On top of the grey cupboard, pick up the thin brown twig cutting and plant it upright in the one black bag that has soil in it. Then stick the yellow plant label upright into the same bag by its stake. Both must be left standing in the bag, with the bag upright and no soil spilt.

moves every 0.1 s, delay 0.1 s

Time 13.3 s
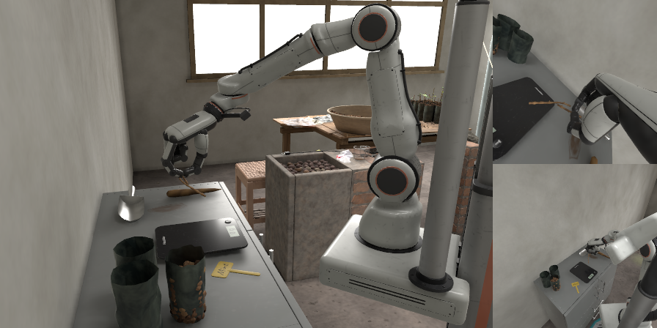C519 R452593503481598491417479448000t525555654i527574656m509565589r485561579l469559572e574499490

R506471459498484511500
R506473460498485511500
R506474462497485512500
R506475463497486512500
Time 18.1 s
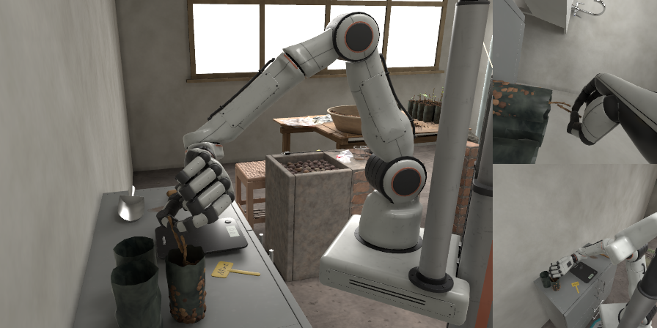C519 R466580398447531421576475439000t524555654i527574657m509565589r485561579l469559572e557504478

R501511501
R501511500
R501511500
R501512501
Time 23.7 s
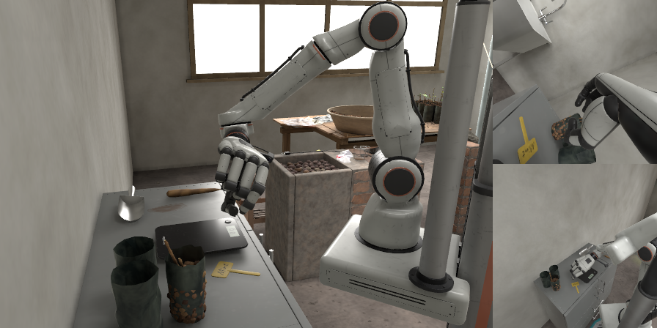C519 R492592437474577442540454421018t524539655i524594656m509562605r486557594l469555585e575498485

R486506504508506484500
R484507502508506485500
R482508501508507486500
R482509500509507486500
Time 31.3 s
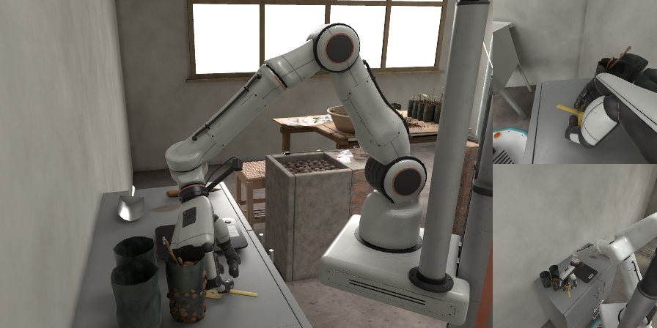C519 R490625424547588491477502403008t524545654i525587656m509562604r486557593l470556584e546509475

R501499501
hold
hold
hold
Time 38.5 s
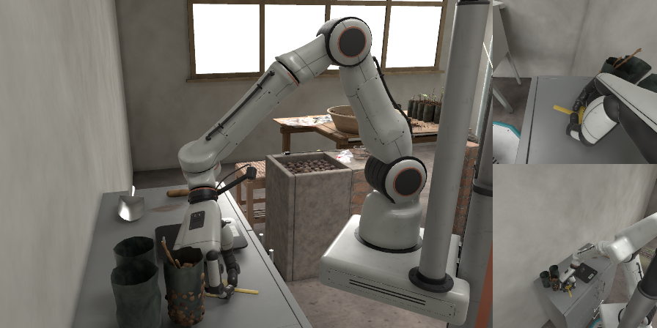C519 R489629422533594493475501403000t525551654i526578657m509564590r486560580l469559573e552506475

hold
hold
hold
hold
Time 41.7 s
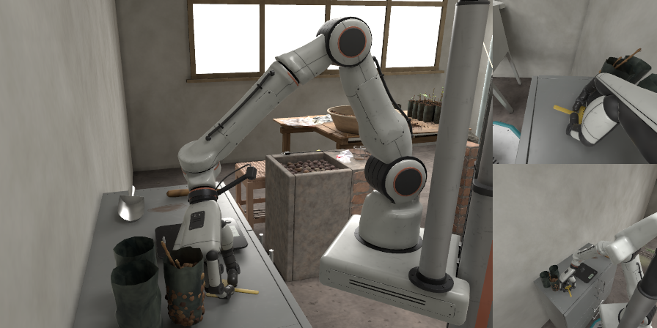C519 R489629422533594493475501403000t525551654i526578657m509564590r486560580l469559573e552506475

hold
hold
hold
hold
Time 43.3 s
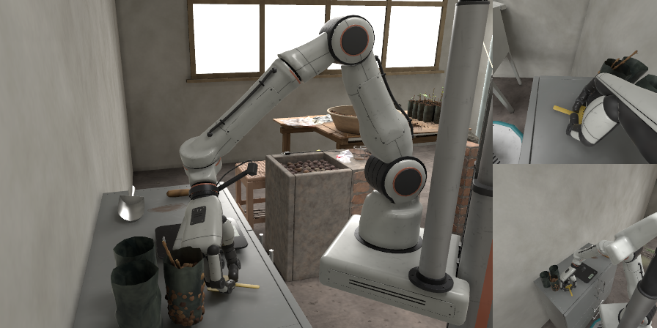C519 R490626424533594493475501403000t524551655i526578657m509564590r486560580l469559573e553505475

R507487509497496504500t500502499i500498499m500499505r500499504l501499504
R509484511495494506500r500499503l501499503
R511483511494492508500
R510480510493491510500m500500502r500500502l501499501
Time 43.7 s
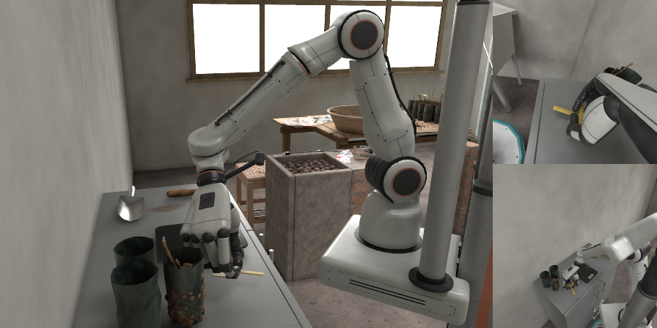C519 R492620428526596489482493402000t524551655i526578657m509563594r486559584l470558576e559503478

R509479509492491511500
R507477507491491512500t500503498i501497498m499500500r499500500
R505477504491491513500t500504498m500500498r500500498l500501499
R503477502491492513500i501496498m500501497r500501497l500501498
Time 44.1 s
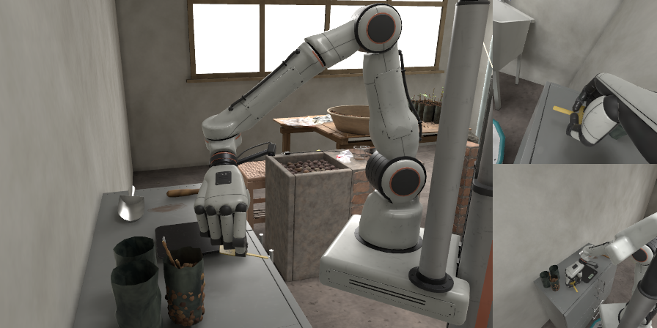C519 R495611431509597479498479402000t524551655i526578656m509562595r486559585l470557577e569500480

R500477500492493513500t500505498m500501496r500501497l500501497
R497475498492493514500r500501497l500501497
R496474496492494514500m500500497r500501497
R494473494492494515500l500501498
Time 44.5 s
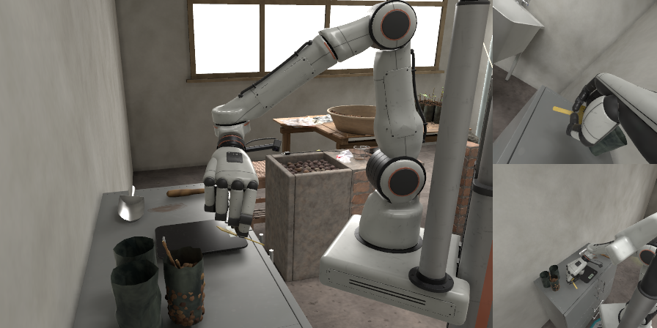C519 R493600429491594467514468406000t524551655i527578657m509564591r486560582l469559574e578498482

R492472493492494515500
R491473491492494514500
R490472490492494515500
R489474489492494515500
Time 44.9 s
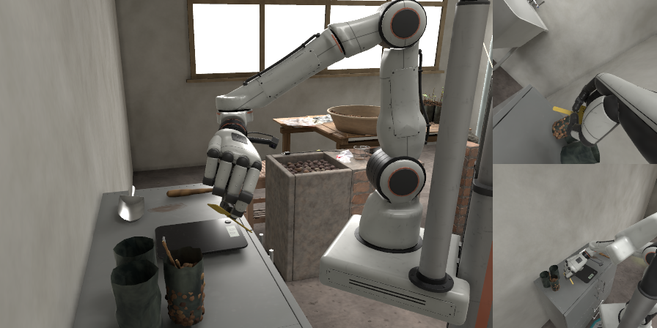C519 R489587425473585455531463412000t524551655i527578657m509563590r486560580l469559572e583497482

R488475487492494515500
R488478486492494516500
R489480486492494516500
R489484486492494516500
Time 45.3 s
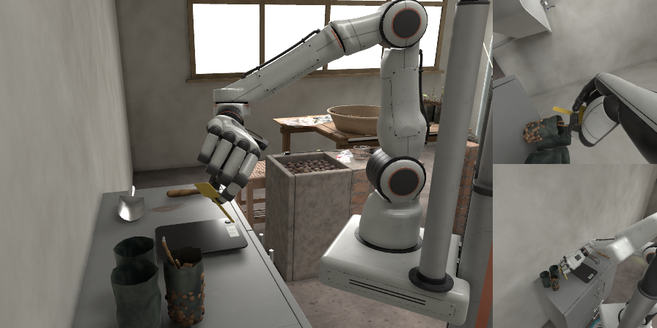C519 R483576418459571443548463420000t524551655i527578657m509563590r486560580l469559572e583497482

R490489487493494516500
R491494488493495516500
R492496489493495516500
R493501490494495516500
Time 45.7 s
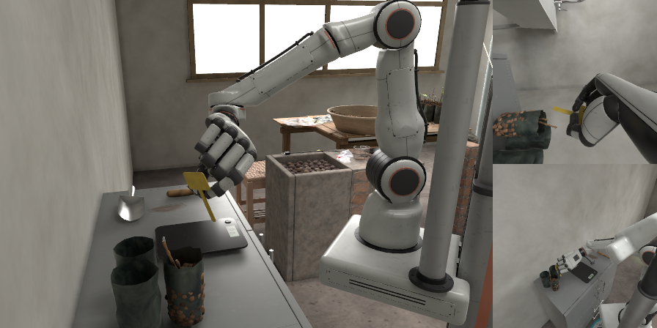C519 R477571412449553433562469428000t524551655i527578657m509563590r486560580l469559572e580498481

R494504491494496517500
R496507493495497517500
R498509495495498516500
R499511496496498514500
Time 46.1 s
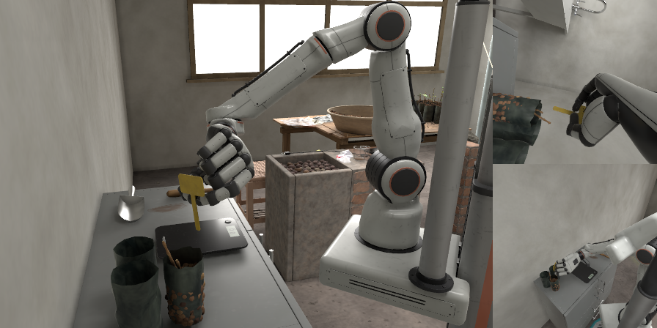C519 R474572408442536426572479434000t524551655i527578657m509563590r486560580l469559572e574498481

R498512497497498512500
R499512498498499509500t501504498r499501499
R500511498499500507500r499500500l501500501
R500507499t501503499i500498499m500500502r500499502l501499502
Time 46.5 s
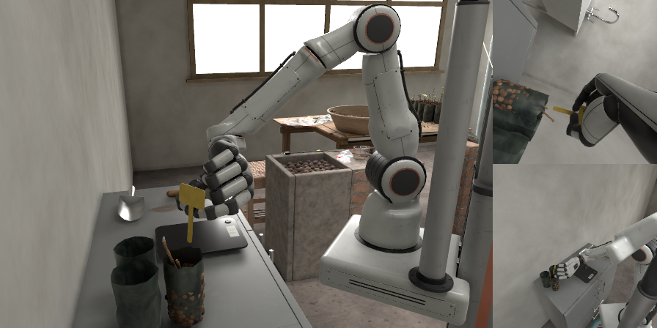C519 R473576406439521423577490436000t524551655i527578657m509563590r486561580l469559572e569500480

R501502500500500501500m500499504r500499504l501498503
Rm500499505r500499504l501498504
R501499501
hold
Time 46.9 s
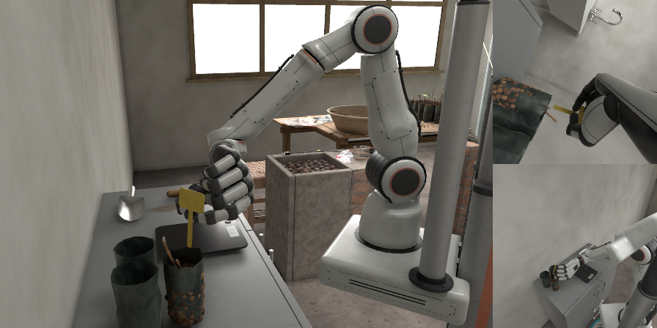C519 R473578405438518424577492436000t525552655i526578657m509562593r486560583l469557575e567500480

hold
Rm500500502r500499501l501500501
hold
hold
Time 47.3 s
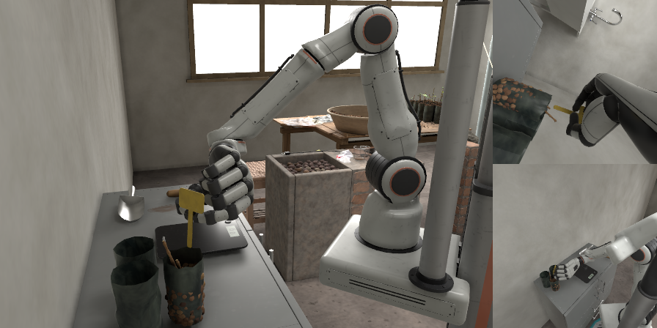C519 R473578405438518424577492436000t525552655i526578657m509562596r486559585l470557577e567500480

hold
hold
R501507501500500501500
R501515502
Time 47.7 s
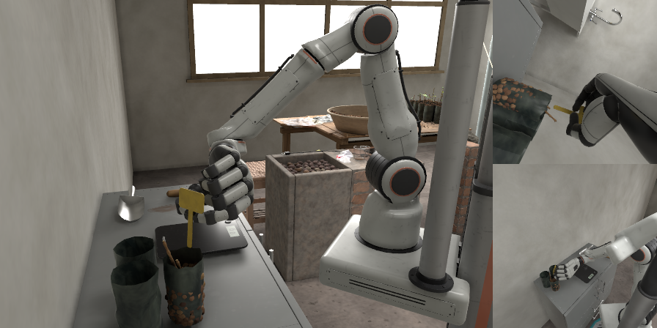C519 R473578405438518424577492436000t525552655i526578657m509562596r486558586l470557578e567500480

R501516502499500501500
R502513503
R502511503
R502510502
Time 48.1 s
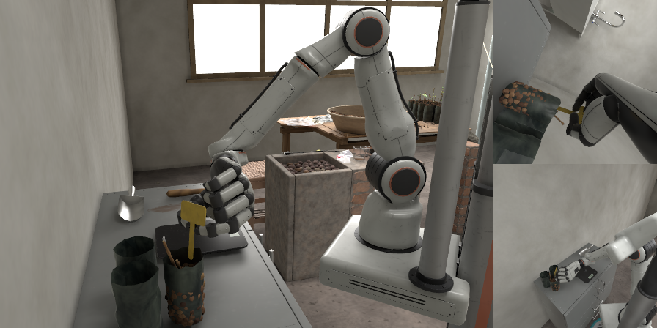C519 R473585406438517423577493436000t525552655i526578657m509562596r486558586l470557578e563501480

R502510502
R502510503
R502510502
R503509502
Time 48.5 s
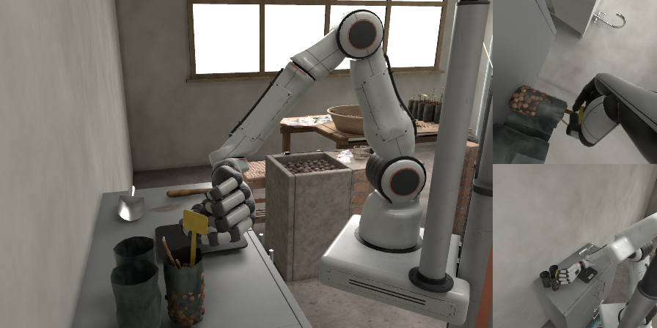C519 R474589407438517423577493436000t525552655i526578657m509562596r486558586l470557578e560503480

hold
hold
hold
hold
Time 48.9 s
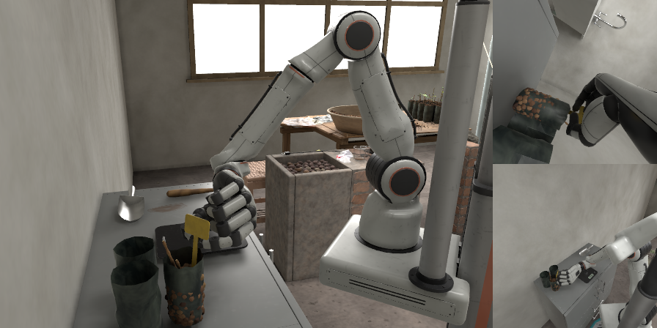C519 R474592407438517423577493436000t525552655i526578657m509562596r486558586l470557578e558503480

hold
Rt500501499i500498499
Rt500501500i500499500
Rt500499500i500501500
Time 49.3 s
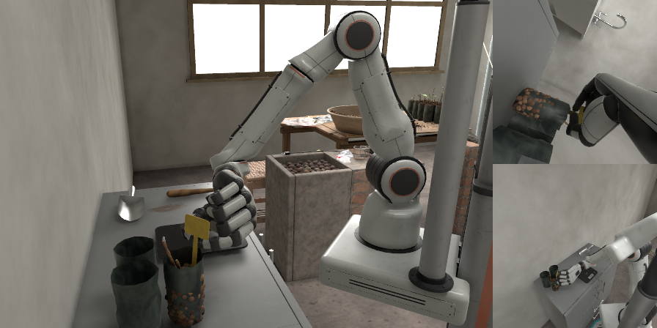C519 R474592407438517423577493436000t525551655i526578657m509562596r486558586l470557578e558503480

Rt500498500i500502500
Rt500497500i500503500
Rt500493500i499508500m500500503r500500503l500500502
Rt500489500i498513500r500498504l501498504
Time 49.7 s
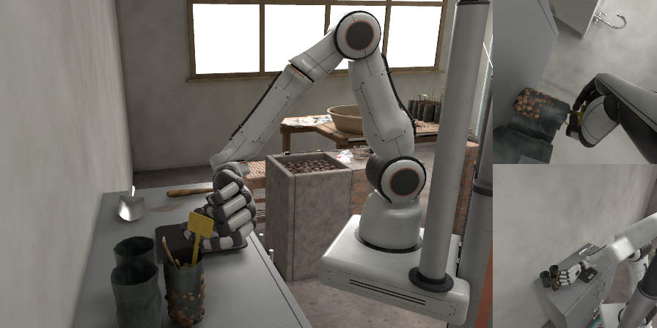C519 R474592407438517423577493436001t524549655i526581657m509562597r486558586l470557578e558503480

Rt499485500i498516499m500500503r500499506l500499505
Rt497483507i497517504m500500503r500499504l501499503
Rt495485515i497517514m500500506r500500503l500500502
Rt498487519i498513520r500500502l500500502
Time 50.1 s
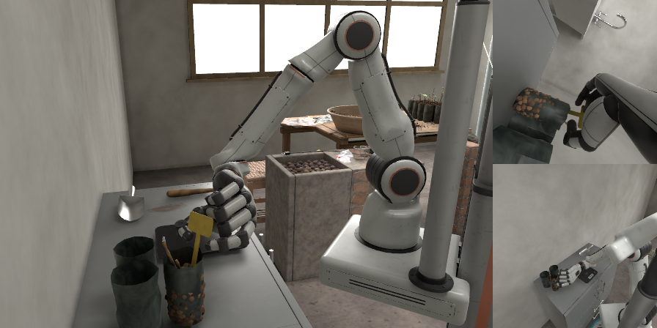C519 R474592407438517423577493436029t523531659i523600659m509562601r486557592l470555583e558503480

Rt501487514i499510514
Rt502493507i500506506
Ri500506502
Rt500499500l501500500
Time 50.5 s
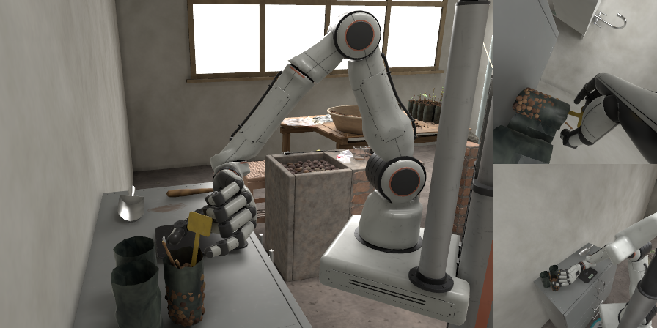C519 R474592407438517423577493436050t522517676i521614677m509562605r486557593l469555585e558503480

Rt499497500
hold
R501500501
R502500502
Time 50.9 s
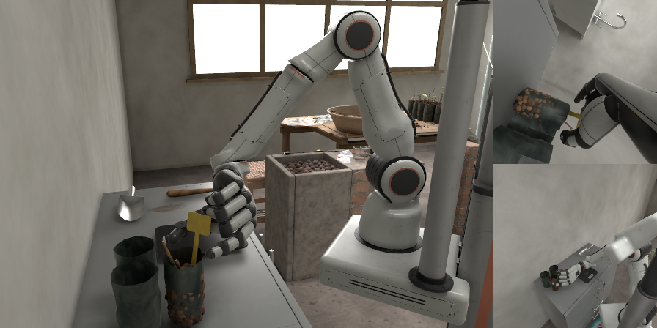C519 R474592407438517423577493436054t521515676i521618678m509562605r486557593l470555584e558503480

hold
R502499502
R502499502
R502499502
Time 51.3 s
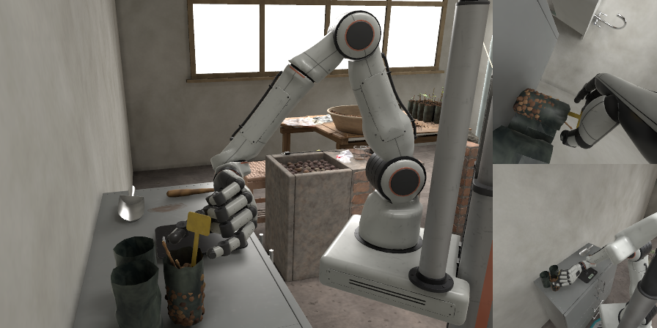C519 R475592408438517423577493436054t521515676i521618678m509562605r486557593l470555584e559503480

R502499502
R502496502
R501490502
R500484503
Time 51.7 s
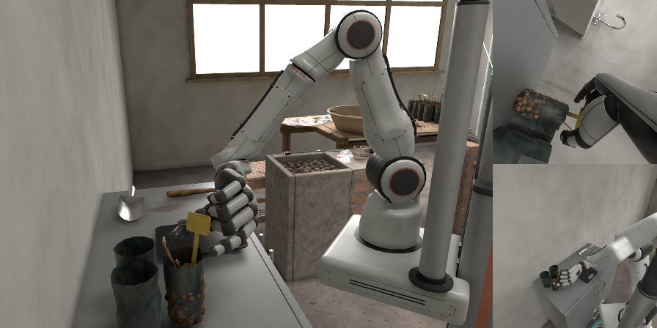C519 R475591409438517423577493436054t521515676i521618678m509562605r486557593l470555584e559503481

R499482503
R500485503
R500491502
hold
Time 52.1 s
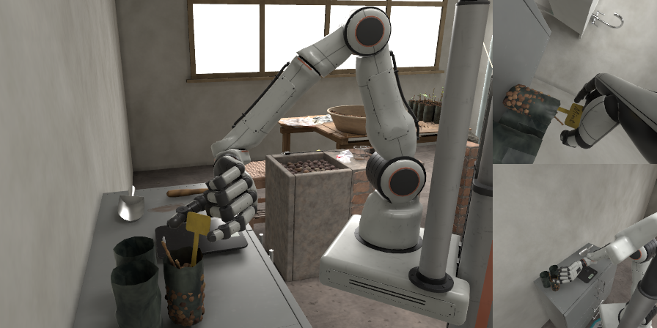C519 R475584410438517423577493436054t521515676i521618678m509562605r486557593l470555584e564501481

hold
hold
hold
hold
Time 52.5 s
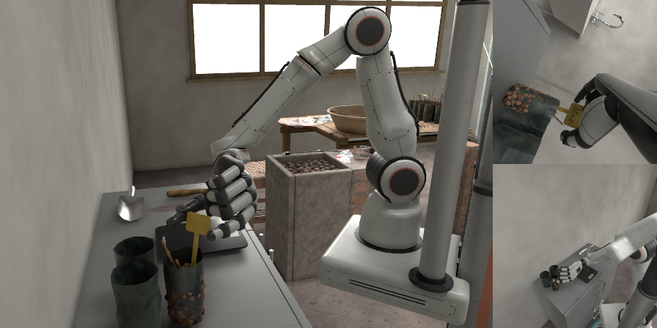C519 R475584410438517423577493436054t521515676i521618678m509562605r486557593l470555584e564501481

hold
hold
hold
hold
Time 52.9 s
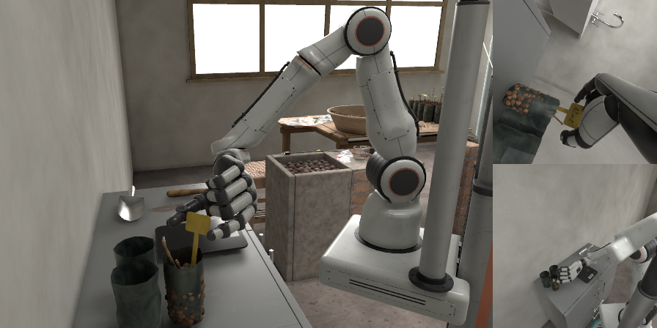C519 R475584410438517423577493436054t521515676i521618678m509562605r486557593l470555584e564501481

hold
hold
hold
hold
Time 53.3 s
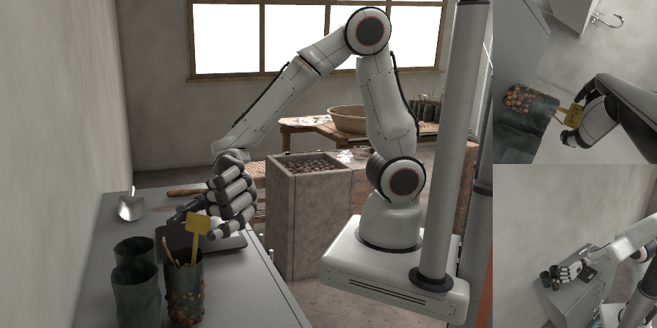C519 R475584410438517423577493436054t521515676i521618678m509562605r486557593l470555584e564501481

hold
hold
hold
hold
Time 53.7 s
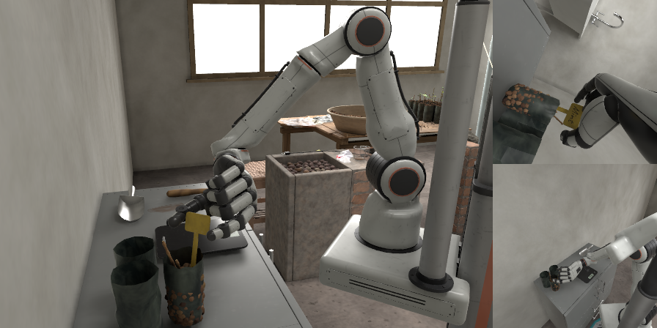C519 R475584410438517423577493436054t521515676i521618678m509562605r486557593l470555584e564501481

hold
hold
hold
hold
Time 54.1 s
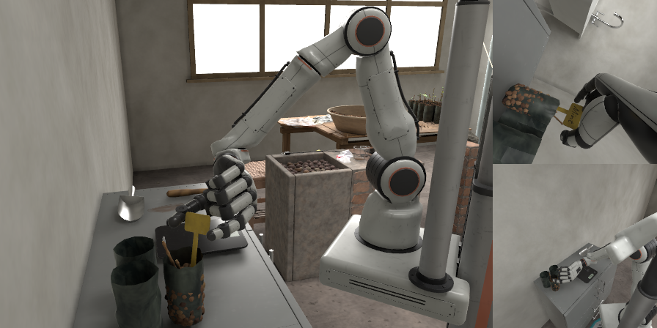C519 R475584410438517423577493436054t521515676i521618678m509562605r486557593l470555584e564501481

hold
hold
hold
hold
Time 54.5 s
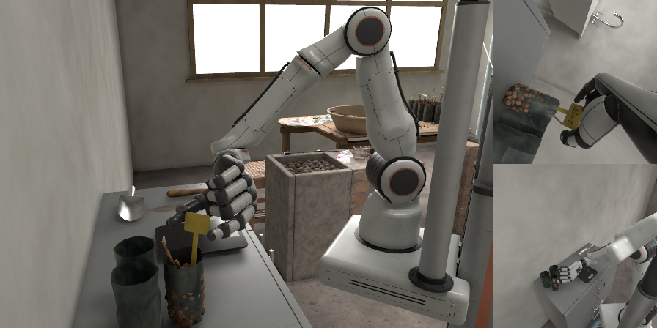C519 R475584410438517423577493436054t521515676i521618678m509562605r486557593l470555584e564501481

hold
hold
hold
hold
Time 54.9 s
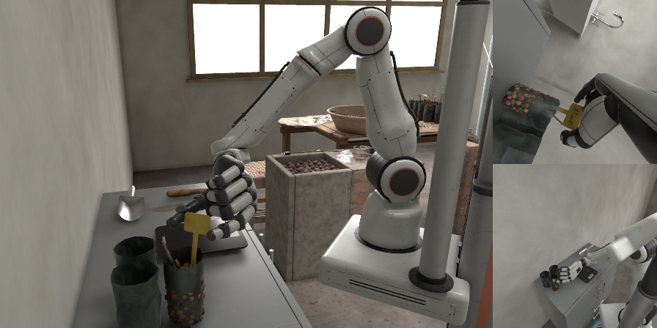C519 R475584410438517423577493436054t521515676i521618678m509562605r486557593l470555584e564501481

hold
hold
hold
hold
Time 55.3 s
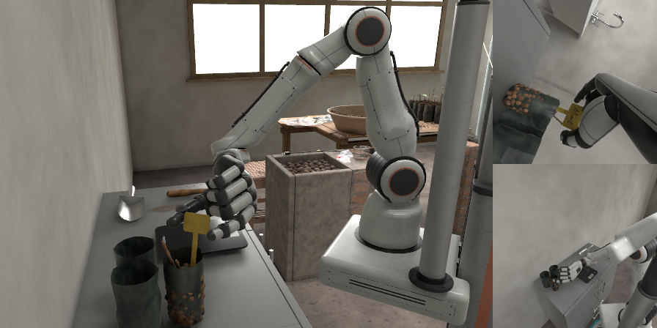C519 R475584410438517423577493436054t521515676i521618678m509562605r486557593l470555584e564501481

hold
hold
hold
hold
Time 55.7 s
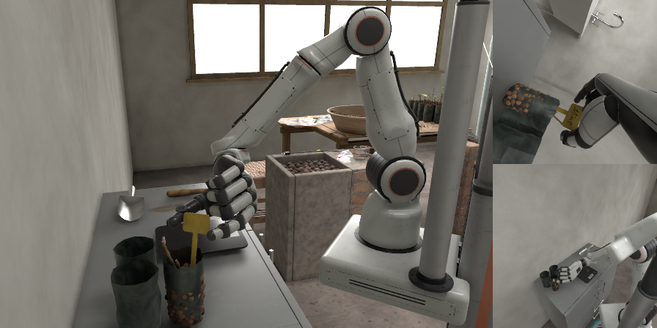C519 R475584410438517423577493436054t521515676i521618678m509562605r486557593l470555584e564501481

hold
hold
hold
hold
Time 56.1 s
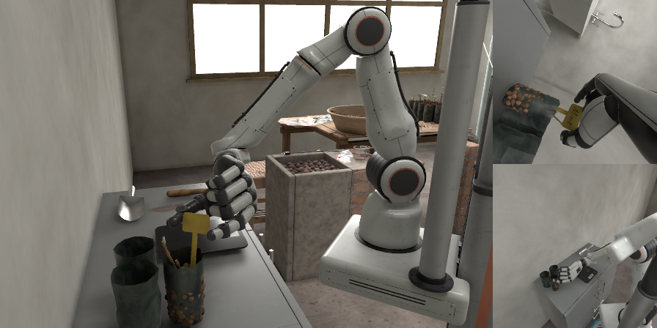C519 R475584410438517423577493436054t521515676i521618678m509562605r486557593l470555584e564501481

hold
hold
hold
hold
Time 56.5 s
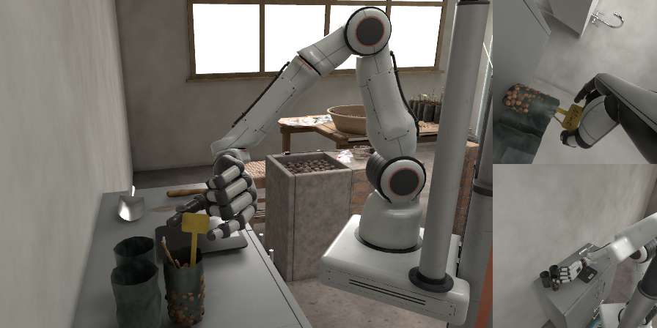C519 R475584410438517423577493436054t521515676i521618678m509562605r486557593l470555584e564501481

hold
R501499501500496501500t500505500i500496500
R500499502501492502500t500506499i500495500
R499499502502489503500i500495499
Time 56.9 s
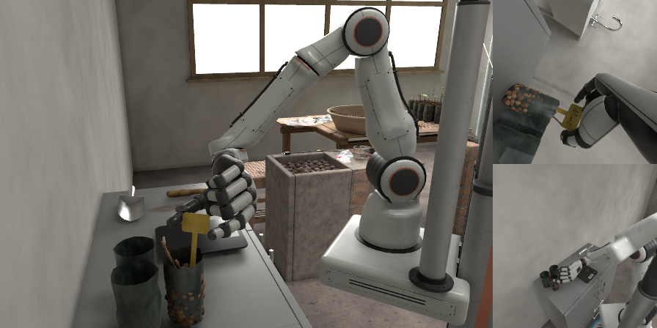C519 R475584410441517421579494439051t521517676i521616678m509562605r486557593l470555584e563501481

R499498502502487504500t500505496i500495494
R499499502501486504500t500504494
R498499502501485504500t500503501i500497500m500500499r500500499l500500499
R498498502502484504500t500497503i500500498m499500500r500500501l500500501
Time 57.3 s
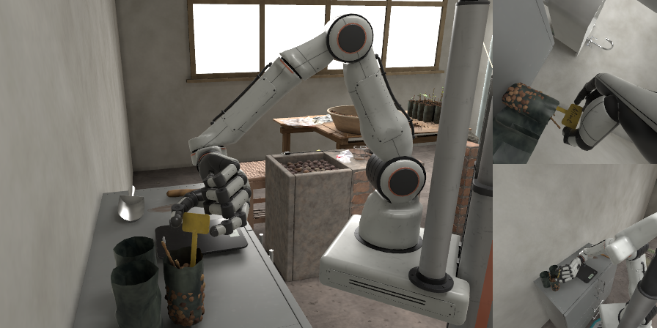C519 R475584410457516411590500456041t522524672i521610673m509562605r486557593l470555584e555504481

R498498501502484505500t500497503l500500501
R499499501502486504500i500500496m500500501r500500501l500500501
R499499501502487504500t500503494
R499498501501489504500t500503500i500497500m500500499r500500499l501500499
